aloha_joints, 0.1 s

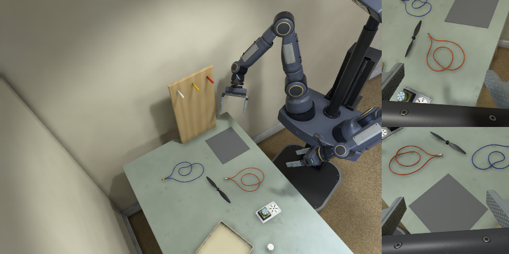R joints 59 2 0 124 53 49 44, 342 -397 256, 66 33 -68, 53 -84 10, 110. L joints -10 21 1 128 72 22 27, 403 10 258, 30 -70 -65, -93 -6 -36, 110. Torso joints 568. Base. Camera 1133 198 1425, -38 -47 -79, -68 73 -11
[-0.176, 0.369, 0.018, 2.231, 1.250, 0.392, 0.466, 1.00, 1.024, 0.033, -0.009, 2.158, 0.927, 0.854, 0.771, 1.00, 0.568, 0.000, 0.000, 0.000]

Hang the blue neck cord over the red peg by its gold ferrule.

[-0.177, 0.369, 0.018, 2.231, 1.250, 0.392, 0.467, 1.00, 1.024, 0.033, -0.009, 2.158, 0.927, 0.854, 0.771, 1.00, 0.568, 0.046, 0.033, -0.035]
